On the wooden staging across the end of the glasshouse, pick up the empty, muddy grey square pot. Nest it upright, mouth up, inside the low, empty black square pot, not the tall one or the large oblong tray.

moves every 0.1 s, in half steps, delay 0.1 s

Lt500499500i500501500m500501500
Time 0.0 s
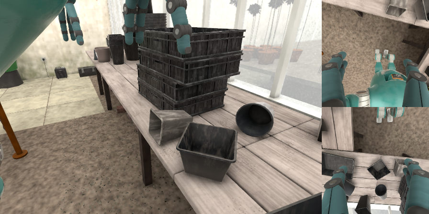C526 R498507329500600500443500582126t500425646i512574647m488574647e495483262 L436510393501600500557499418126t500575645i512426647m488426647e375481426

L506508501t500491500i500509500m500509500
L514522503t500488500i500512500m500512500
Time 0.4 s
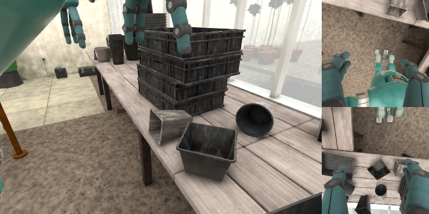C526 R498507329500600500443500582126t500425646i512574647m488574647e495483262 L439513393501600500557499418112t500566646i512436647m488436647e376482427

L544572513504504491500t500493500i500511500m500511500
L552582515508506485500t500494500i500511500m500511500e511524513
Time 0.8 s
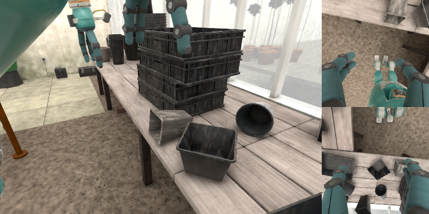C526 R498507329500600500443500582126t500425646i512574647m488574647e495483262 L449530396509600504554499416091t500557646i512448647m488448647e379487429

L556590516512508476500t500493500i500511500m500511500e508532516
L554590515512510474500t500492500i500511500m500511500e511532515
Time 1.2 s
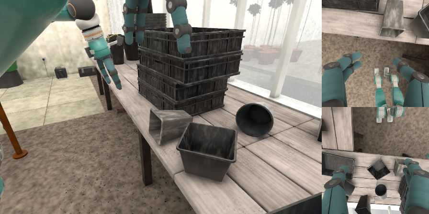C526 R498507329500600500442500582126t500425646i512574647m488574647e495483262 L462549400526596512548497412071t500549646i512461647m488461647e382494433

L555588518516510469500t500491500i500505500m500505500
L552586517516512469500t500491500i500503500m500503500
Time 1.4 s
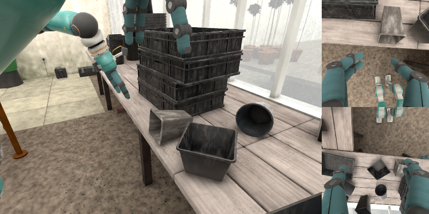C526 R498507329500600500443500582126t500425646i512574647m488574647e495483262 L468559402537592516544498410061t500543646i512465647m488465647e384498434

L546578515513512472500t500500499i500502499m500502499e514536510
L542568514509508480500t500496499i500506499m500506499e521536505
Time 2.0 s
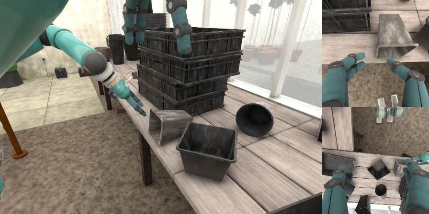C526 R498507329500600500443500582126t500425646i512574647m488574647e495483262 L480578406554581520536499407049t500535646i512469647m488469647e390509437

Lt500498500i500499500m500499500
Lt500498500i500499500m500499500
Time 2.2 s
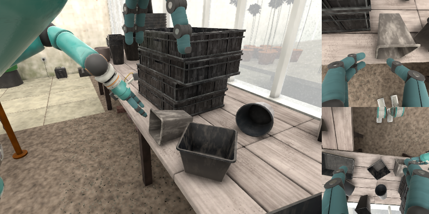C526 R498507329500600500443500582126t500425646i512574647m488574647e495483262 L481579406554581520536499407046t500534645i512470646m488470646e391510437

Li500500501m500500501
L506506501t500495500i500505500m500505500
L516516500i500505500m500505500
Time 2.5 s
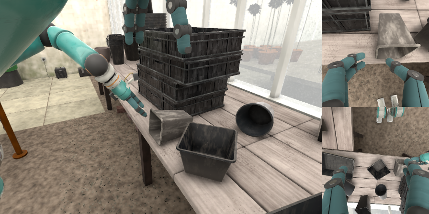C526 R498507329500600500443500582126t500425646i512574647m488574647e495483262 L481579406554581520536499407046t500533645i512469647m488469647e391510437

L529532501i500505500m500505500
L538544503t500495500i500505500m500505500
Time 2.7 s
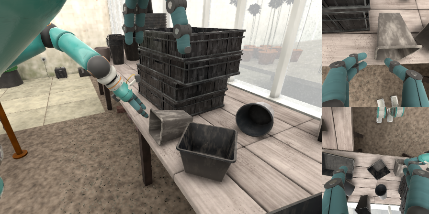C526 R498507329500600500443500582126t500425646i512574647m488574647e495483262 L482581406554581520536499407040t500530645i512472647m488472647e392511436

L537548507t500495500i500505500m500505500
L531542508i500505500m500505500
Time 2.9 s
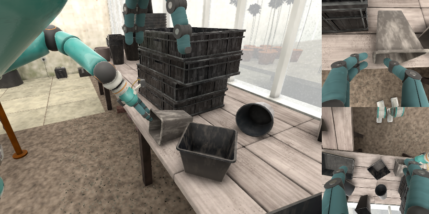C526 R498507329500600500443500582126t500425646i512574647m488574647e495483262 L488587407554582520536499407034t500527645i512475647m488475647e396514435

L523534506t500495500i500505500m500505500
L519526505t500495500i500505500m500505500
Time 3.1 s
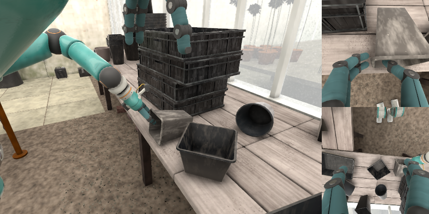C526 R498507329500600500443500582126t500425646i512574647m488574647e495483262 L491591408554582520537499407028t500524645i512478647m488478647e399517435

L511516505i500505500m500505500
Lt500496500i500505500m500505500
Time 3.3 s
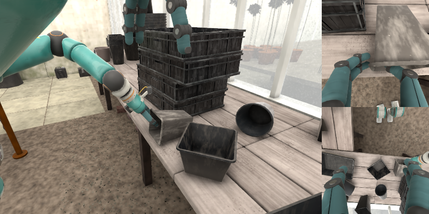C526 R498507329500600500443500582126t500425646i512574647m488574647e495483262 L493594408554581520536499407022t500521645i512481647m488481647e401519434

Lt500496500i500505500m500505500
L500500500t500496500i500505500m500505500
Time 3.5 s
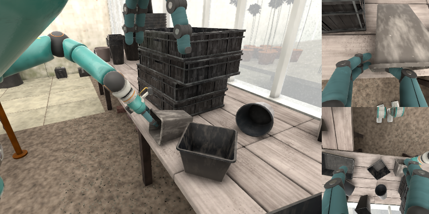C526 R498507329500600500443500582126t500425646i512574647m488574647e495483262 L493594408554581520536499407019t500519645i512483647m488483647e401520434

Lt500496500i500505500m500505500
Lt500496500i500505500m500505500
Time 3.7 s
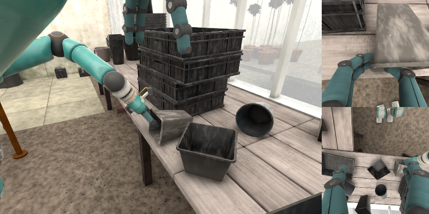C526 R498507329500600500443500582126t500425646i512574647m488574647e495483262 L493594408554581520536499407012t500516645i512487647m488487647e401520434

Lt500496500i500505500m500505500
Lt500496500i500505500m500505500
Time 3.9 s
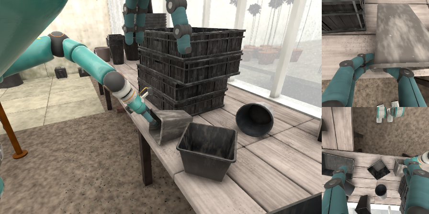C526 R498507329500600500443500582126t500425646i512574647m488574647e495483262 L493594408554581520536499407007t500514645i512489647m488489647e401520434

Lt500496500i500505500m500505500
Lt500496500i500505500m500505500
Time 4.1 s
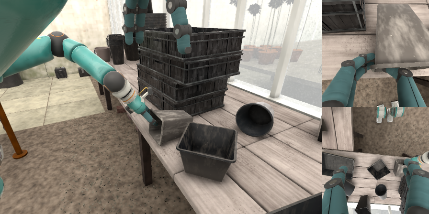C526 R498507329500600500443500582126t500425646i512574647m488574647e495483262 L493594408554581520536499407002t500512645i512492647m488492647e401520434

Lt500495500
Lt500497499i500503499m500503499
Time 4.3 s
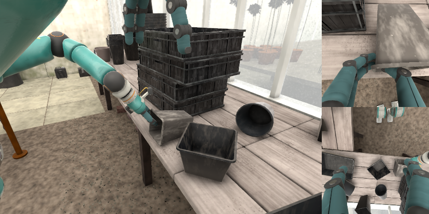C526 R498507329500600500443500582126t500425646i512574647m488574647e495483262 L493594408554581520536499407000t500511646i512494647m488494647e401520434

Lt500493496i500506497m500506497
L500494500t500488494i500510495m500509495e500492498
L500482498t500488494m500509495e499484498
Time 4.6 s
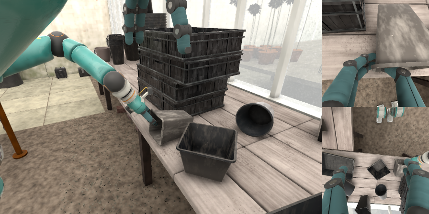C526 R498507329500600500443500582126t500425646i512574647m488574647e495483262 L493594408554581520536499407000t500510646i512494647m488495647e401520434

L501468496498498500500t500487494i500510495m500510495e497478497
L502460492496496501500
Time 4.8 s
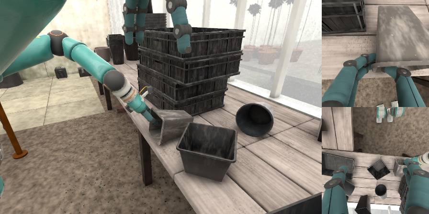C526 R498507329500600500443500582126t500425646i512574647m488574647e495483262 L493592408554581520536499407000t500509645i512495647m488495646e401518434

L503452486489490502500m500509496
L505452481482484500500
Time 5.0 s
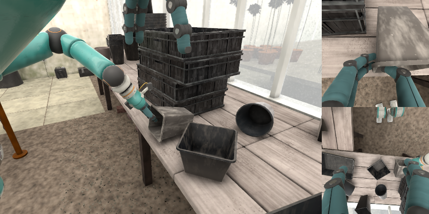C526 R498507329500600500443500582126t500425646i512574647m488574647e495483262 L493588407554582520538498407000t500509645i512495647m488495646e401516433

L506454475477478501500
L507454471475474500500
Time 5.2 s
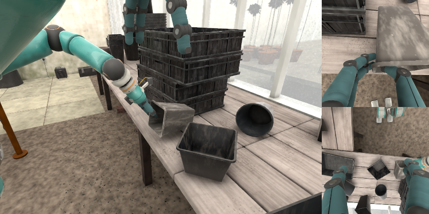C526 R498507329500600500443500582126t500425646i512574647m488574647e495483262 L493583405553583518543492410000t500509645i512495647m488495646e401514433

L510454465473474500500
L511458464473474500500
